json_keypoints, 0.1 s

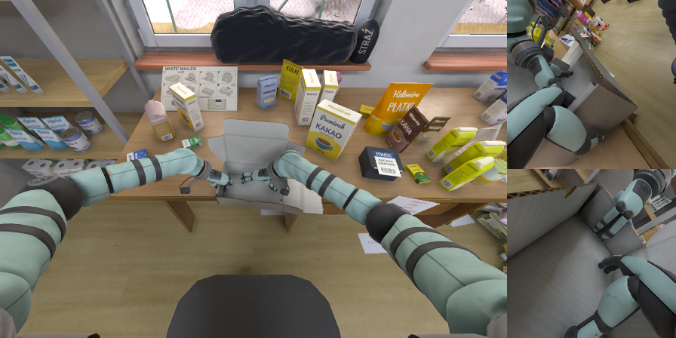R 506 -21 761, 9 -1 -100, 24 97 1, 81, tips 17 -26 93, 17 104 94, 3 105 93. L 482 117 778, 11 2 -99, -1 100 2, 3, tips 12 -28 103, 18 -43 105, 2 -46 105. Base. Head 0 48. Camera 112 -1 1397, 60 0 -80, 0 -100 0
{"right": {"points": [495.0, -19.9, 880.6, 493.5, -70.2, 760.6, 518.0, 27.3, 761.6], "thumb": [17.4, -26.1, 93.2], "index": [17.3, 104.0, 93.9], "middle": [2.6, 105.4, 93.2]}, "left": {"points": [468.8, 114.6, 896.9, 482.4, 128.3, 777.9, 482.6, 105.0, 777.5], "thumb": [11.6, -28.3, 103.0], "index": [17.9, -42.9, 105.3], "middle": [1.8, -45.5, 105.1]}, "base": [0.0, 0.0, 0.000], "head": [0.002, 0.839]}

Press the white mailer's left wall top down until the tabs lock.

{"right": {"points": [496.3, -19.4, 865.9, 494.2, -72.3, 747.0, 518.4, 25.4, 745.7], "thumb": [14.5, -1.3, 104.0], "index": [17.5, 86.5, 100.7], "middle": [3.0, 96.7, 97.0]}, "left": {"points": [474.7, 113.8, 898.6, 488.5, 128.8, 780.0, 486.9, 108.9, 778.9], "thumb": [16.6, -54.3, 92.0], "index": [15.9, -22.8, 95.3], "middle": [3.8, -36.5, 100.1]}, "base": [0.1, 0.1, 0.000]}
